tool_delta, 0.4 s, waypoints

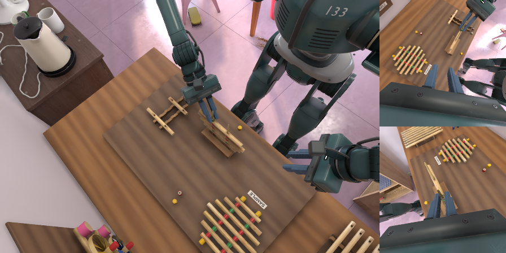R -5 730 360, 32 72 -62, -88 0 -47, 12. L 178 606 173, -51 81 28, 48 0 87, 25. Base. Camera 1721, -9 91 41, 99 10 0

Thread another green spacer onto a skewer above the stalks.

R500500500500500500513 L500500500 B500500500
